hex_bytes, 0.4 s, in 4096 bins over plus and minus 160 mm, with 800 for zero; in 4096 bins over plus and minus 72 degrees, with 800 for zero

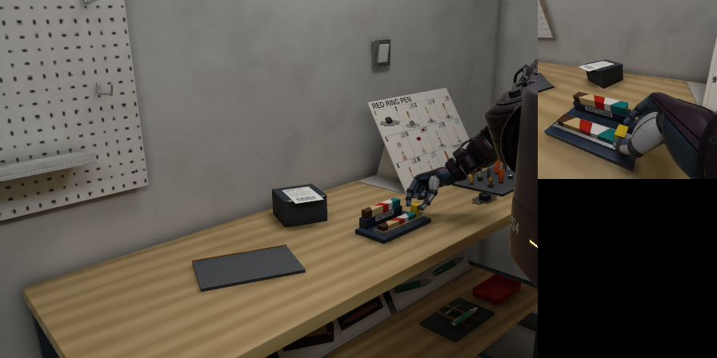R 348 430 1158, -51 77 -38, -61 -1 79, 15, tips 13 20 104, 12 59 106, 6 36 62, -8 34 54, -18 33 48. Base. Camera 481, -2 28 96, 100 5 0

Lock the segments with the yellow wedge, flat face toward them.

A0172A5938008008009D880176780080289080180080080080080180D7FB80180E800800800
